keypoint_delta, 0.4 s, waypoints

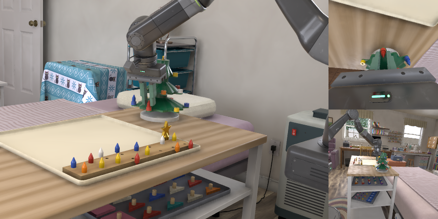R -31 286 1363, 11 97 22, -91 0 42, 17. Base. Camera 1158, 1 22 97, 100 -6 0

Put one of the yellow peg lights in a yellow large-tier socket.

R498494494505500498495500502 B500500500
